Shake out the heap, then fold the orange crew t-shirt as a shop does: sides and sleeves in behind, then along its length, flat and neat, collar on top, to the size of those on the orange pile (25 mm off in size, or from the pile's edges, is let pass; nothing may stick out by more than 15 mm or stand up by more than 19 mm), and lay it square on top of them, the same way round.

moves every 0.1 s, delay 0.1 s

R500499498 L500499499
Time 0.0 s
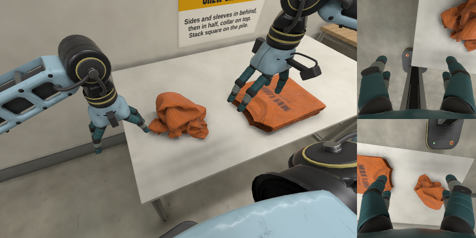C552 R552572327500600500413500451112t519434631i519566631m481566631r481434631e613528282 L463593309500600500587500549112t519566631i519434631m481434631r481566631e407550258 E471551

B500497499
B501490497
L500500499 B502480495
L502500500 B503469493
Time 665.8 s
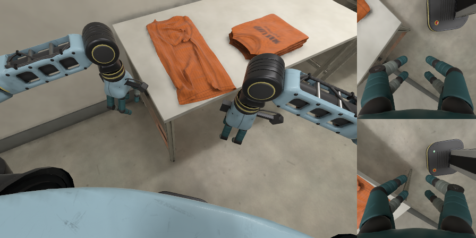C561 R542610302500600500467500406035t519474631i519526631m481526631r481474631e609568269 L460610326499600500467500406035t519525631i519475631m481474631r481525631e393560290 E512560

B531450547
B533446551
B536442554
B538440556
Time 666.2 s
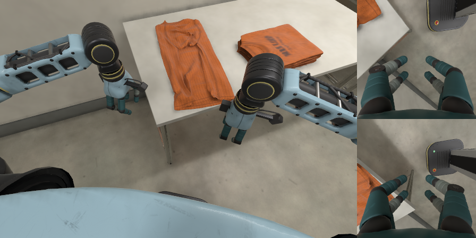C561 R541610302500600500467500406035t519474631i519526631m481526631r481474631e609568269 L460610326500600500467500406035t519525631i519475631m481474631r481525631e394560289 E512560

B539438558
B539437559
B539437559
B539438559
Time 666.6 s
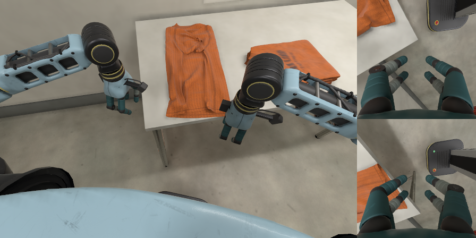C561 R541610302500600500467500406035t519474631i519526631m481526631r481474631e609568269 L459610326499600500467500406035t519525631i519475631m481474631r481525631e393560289 E512560

B539439558
B537440556
B535443553
B533446550
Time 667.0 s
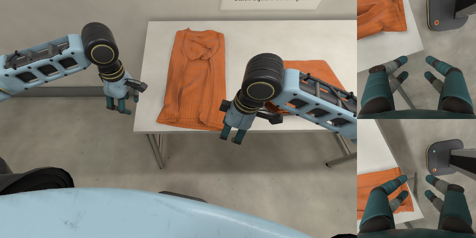C561 R541610302500600500467500406035t519474631i519526631m481526631r481474631e609568269 L459610326499600500467500406035t519525631i519475631m481474631r481525631e393560289 E512560

B531450546
B528455542
B524460538
B521465533
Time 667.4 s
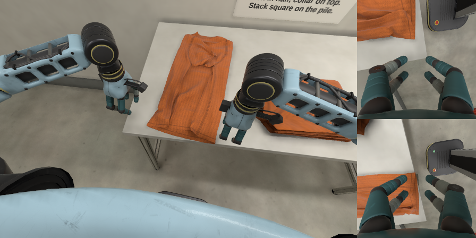C561 R541610302500600500467500406035t519474631i519526631m481526631r481474631e608568269 L459610326499600500467500406035t519525631i519475631m481474631r481525631e392560289 E512560

B517471527
B513477521
B509484515
B506490509
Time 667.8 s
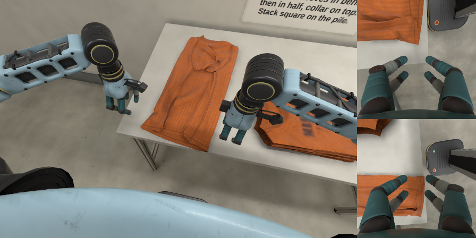C561 R541610302500600500467500406035t519474631i519526631m481526631r481474631e608568268 L459610326499600500467500406035t519525631i519475631m481474631r481525631e392560288 E512560

hold
hold
hold
hold
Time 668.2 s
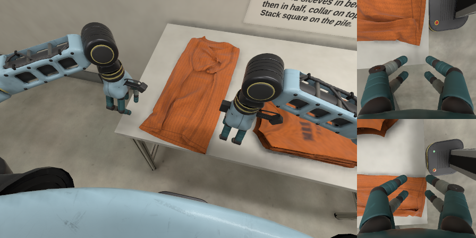C561 R541610302500600500467500406035t519474631i519526631m481526631r481474631e609568268 L459610326499600500467500406035t519525631i519475631m481474631r481525631e393560289 E512560

hold
hold
E497495
E489478
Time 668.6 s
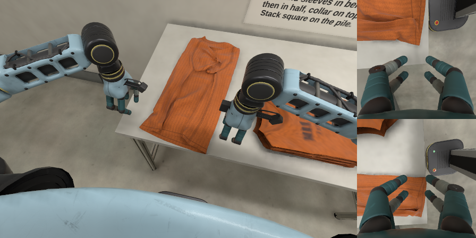C561 R541610302500600500467500406035t519474631i519526631m481526631r481474631e609568268 L459610326499600500467500406035t519525631i519475631m481474631r481525631e393560289 E512560

E479459
E475451
E481462
hold
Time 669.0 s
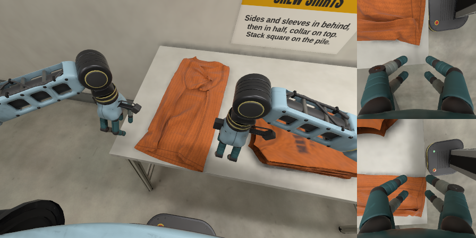C554 R537613302500600500474500404035t519474631i519526631m481526631r481474631e606571273 L453613321499600500473500404035t519525631i519475631m481474631r481525631e389563279 E508553

hold
hold
hold
hold
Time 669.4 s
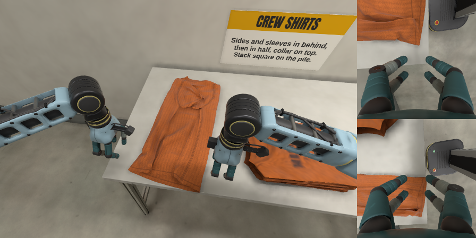C549 R534614302500600500477500403035t519474631i519526631m481526631r481474631e604572276 L450615318499600500477500403035t519525631i519475631m481474631r481525631e388564274 E506549

hold
R494502498t500498500i500502500m500502500r500498500 L504502497t500503500i500497500m500497500r500503500
R487506497 L508506496500501500500
R479511495500501500500t500498500i500502500m500502500 L514511494t500502500m500498500
R473516494 L517515493500502500500
R470519493 L519518492500502500500
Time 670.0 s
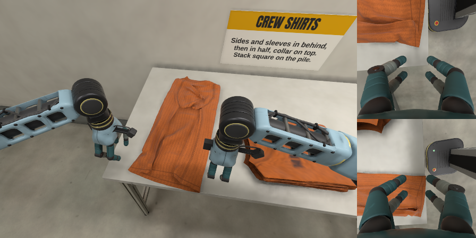C549 R530616302500600500477500403038t519473631i519527631m481527631r481473631e602574278 L452616317499600500476499403039t519528631i519472631m481472631r481528631e389565275 E506549

R471521494501501500500 L518520492500503500500
R474522494501502500500 L516522492
R477523495 L514523493501502499500
R481525495500502501500 L512524494501502499500
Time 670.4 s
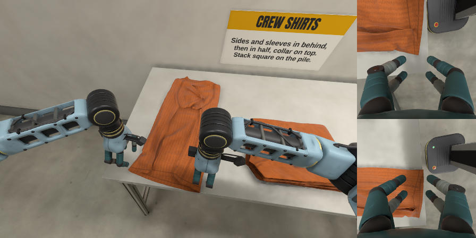C549 R521623300501600500476500403039t519472631i519528631m481528631r481472631e594578281 L458623315499600499474499404040t519528631i519472631m481472631r481528631e392569278 E506549

R485526496 L510525495501503499500
R489526497 L508526497
R493527497501501500500 L505527497500502500500
R497528498501501500500 L503528498
